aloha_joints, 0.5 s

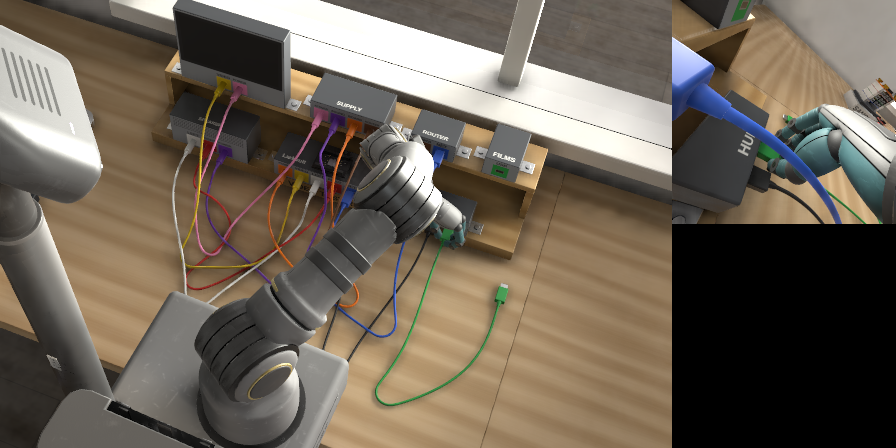R joints 32 59 38 92 -83 74 149, 503 -143 832, 8 -9 -99, -20 -98 7, 9, tips 11 28 104, 22 51 106, 4 49 105. Torso joints 581. Base. Camera -395 -268 2160, 53 19 -83, 39 -92 4
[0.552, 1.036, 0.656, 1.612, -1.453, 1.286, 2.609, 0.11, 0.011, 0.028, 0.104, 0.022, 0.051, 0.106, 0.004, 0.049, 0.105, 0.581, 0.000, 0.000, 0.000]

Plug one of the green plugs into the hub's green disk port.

[0.525, 1.057, 0.658, 1.564, -1.446, 1.300, 2.595, 0.00, 0.015, 0.049, 0.096, 0.018, 0.037, 0.101, 0.004, 0.040, 0.101, 0.581, 0.000, 0.000, 0.000]
